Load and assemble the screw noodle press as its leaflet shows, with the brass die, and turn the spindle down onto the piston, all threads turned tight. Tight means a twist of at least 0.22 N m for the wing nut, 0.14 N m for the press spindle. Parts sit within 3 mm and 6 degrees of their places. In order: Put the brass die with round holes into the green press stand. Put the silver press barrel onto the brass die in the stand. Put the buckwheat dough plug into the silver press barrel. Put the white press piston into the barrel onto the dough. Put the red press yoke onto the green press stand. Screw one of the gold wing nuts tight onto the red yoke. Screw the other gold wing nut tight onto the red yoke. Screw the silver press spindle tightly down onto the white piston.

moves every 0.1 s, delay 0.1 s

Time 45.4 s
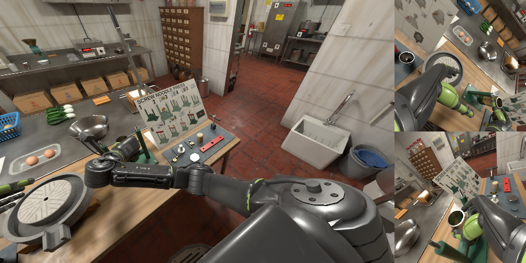C543 R420607350441553561572500569029t514515624i514573625m506545562r490543555l478542551e501606308 L384585291542547578585449485096t515512623i521394624m504394625r487393622l472396602e383596189

R501504499e501499502
R502504499e501499502
R502504499e501499502
R502504500e501499502
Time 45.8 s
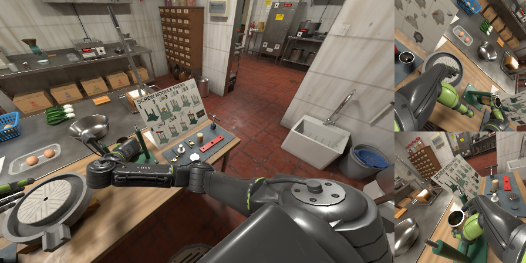C543 R420609350441553561572501569029t514515624i514573625m506545562r490543555l478542551e502606308 L384585291542547578585449485096t515512623i521394624m504394625r487393622l472396602e383595189

R501504500e501499502
R501504500e501499502
R501503499e501499502
R502503499e501498502
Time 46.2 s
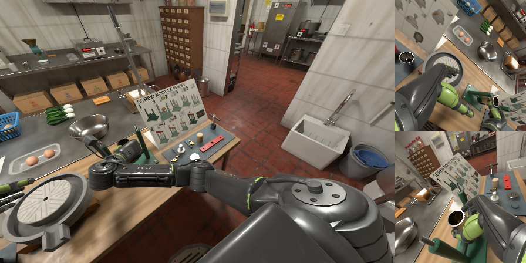C543 R419612350441553561572501569029t514515624i514573625m506545562r490543555l478542551e502606309 L384585291542547578585449485096t515512623i521394624m504394625r487393622l472396602e383595189

R502503499e501498502
R502503500
R502498500
hold
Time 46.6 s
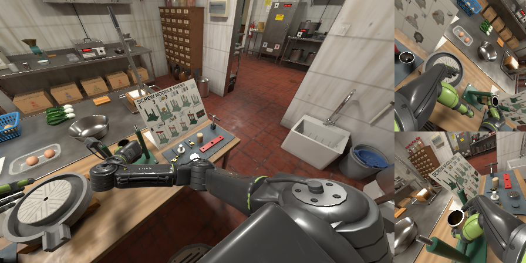C543 R419613350441553561572501569029t515515624i514573625m506545562r490543555l478542551e502605310 L384585291542547578585449485096t515512623i521394624m504394625r487393622l472396602e383596189

R501498500
hold
hold
hold
R501499500500500501500t501515498i502485498
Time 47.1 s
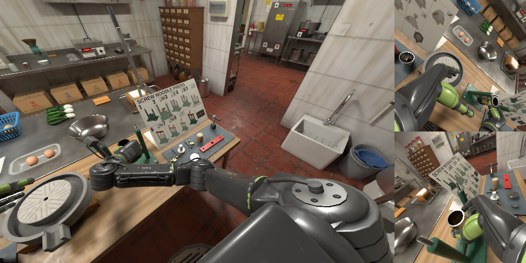C543 R419612350441553561572501569029t515515624i514573625m506545562r490543555l478542551e502605310 L384585291542547578585449485096t515512623i521394624m504394625r487393622l472396602e383595189

Rt500501500i500499500
Rt500498500i500502500e500495505
R502499499t500496500i500503500
R505497496t500492500i500509500m500499502r500499502l500499501
R510493491t501492500i501512500m500498506r500498504l500498503
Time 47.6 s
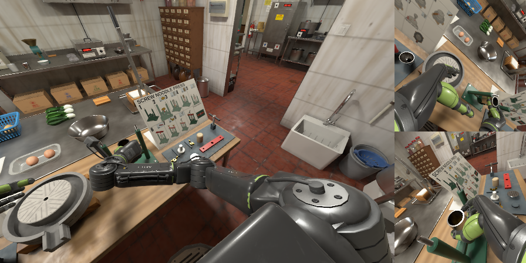C543 R420612350441553561572501569036t514511624i514578625m506545563r490543556l478542551e503604311 L384585291542547578585449485096t515512623i521394624m504394625r487393622l472396602e383595189

R518488485500498500500t501496500i501508500m500498507r500496505l501498506
R525486482500495500500t501500500i501503500m500499507r500498506l500499504
R533488485500493500500t500502500m500500506l500500502
R538492491500492500500l500500502
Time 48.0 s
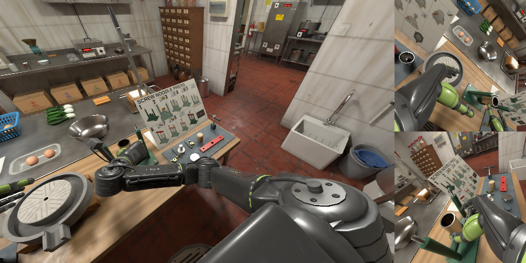C543 R428608344438553557568502573043t515507624i515586625m506543570r490540562l478540556e508606313 L384585291542547578585449484096t515512623i521394624m504394625r487393622l472396602e383595189

R542499502r500500502
R544504513m500500501r500500502e541514501
R544507520500504500500m500500501r500500502l501500501e539521489
R545508523500507500500r500500502l501500501e534524480
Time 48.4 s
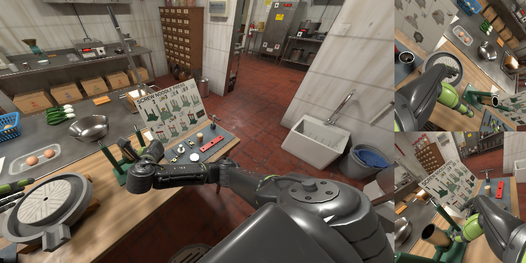C543 R447609347436553555566502575042t515508624i515586626m506543574r490540565l478540558e529614314 L384585291542547578585449484096t515512623i521394624m504394625r487393622l472396602e383595189

R545509524500508499500e534518483
R546509525500508499500l500499501
R546509526500508500500
R546510525500508500500
